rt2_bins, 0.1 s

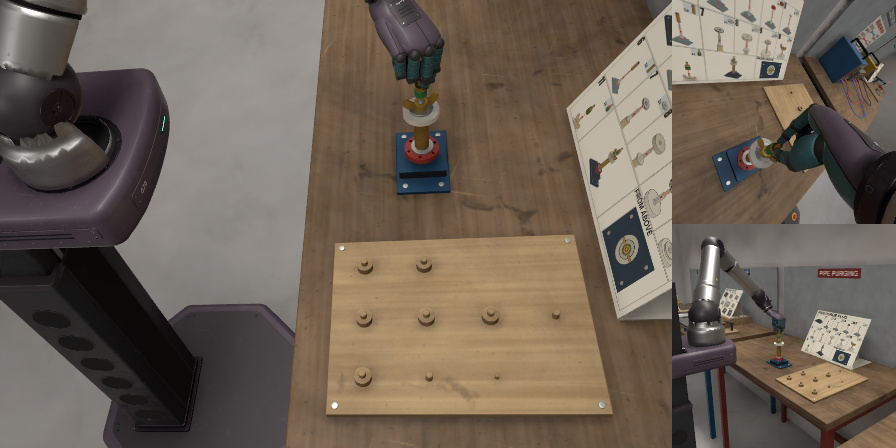R 531 181 1044, 0 0 -100, 61 -80 0, 1, tips 14 33 125, 16 55 125, 6 44 67, -10 41 59, -22 41 54. Base. Camera 519 -558 1689, -13 59 -80, 99 5 -13

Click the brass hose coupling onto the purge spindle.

0 128 128 128 128 128 128 215 128 122 128 128 135 128 128 128 129 128 128 129 128 128 129 128 128 128
